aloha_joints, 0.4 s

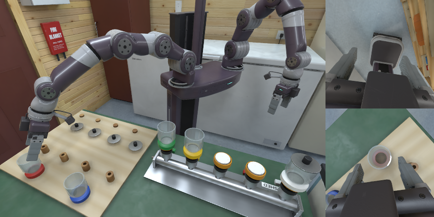R joints 86 56 13 49 1 32 -1, 108 -847 111, 4 -50 -87, -100 -7 -1, 77. L joints -9 15 26 109 0 29 9, 391 133 95, 0 0 -100, 0 -100 0, 94. Torso joints 665. Base. Camera 696 -672 537, -72 42 -54, 51 86 -2
[-0.162, 0.266, 0.456, 1.908, 0.000, 0.513, 0.162, 1.00, 1.502, 0.969, 0.232, 0.859, 0.014, 0.556, -0.014, 0.82, 0.665, 0.000, 0.000, 0.000]

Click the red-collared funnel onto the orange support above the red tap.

[-0.162, 0.266, 0.456, 1.908, 0.000, 0.513, 0.162, 1.00, 1.502, 1.158, 0.162, 0.701, 0.013, 0.595, -0.013, 0.82, 0.665, 0.000, 0.000, 0.000]
